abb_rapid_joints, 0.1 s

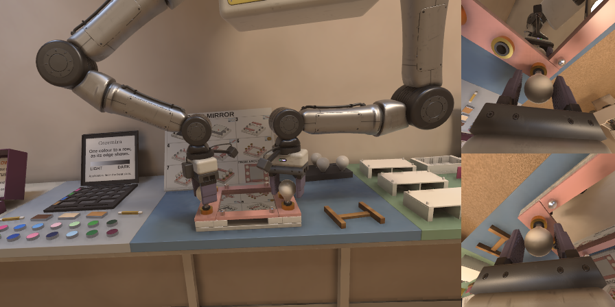R joints 11 12 -105 107 7 -93 -58, 22 34 90, 0 0 -100, 29 96 0, 54. L joints -34 53 -58 124 -8 -64 23, -13 246 89, 0 0 -100, -78 -62 0, 54. Torso joints 647. Base. Camera -656 9 361, 94 23 -24, 22 -97 -8
T_ROB_R: MoveAbsJ [10.9,11.9,-104.9,107.2,7.4,-93.0,-58.0], vmax, fine, tool0;
T_ROB_R: g_MoveTo 53.5;
T_ROB_L: MoveAbsJ [-34.1,53.0,-57.8,123.9,-7.9,-63.9,23.1], vmax, fine, tool0;
T_ROB_L: g_MoveTo 53.5;
Set_torso [646.9];
Set_base [0.0,0.0,0.0];

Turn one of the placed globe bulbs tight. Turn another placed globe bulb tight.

T_ROB_R: MoveAbsJ [18.6,9.3,-113.3,107.2,13.3,-91.3,-77.1], vmax, fine, tool0;
T_ROB_L: MoveAbsJ [-41.4,49.5,-48.2,123.8,-7.5,-63.1,44.1], vmax, fine, tool0;
Set_base [0.0,0.2,0.0];
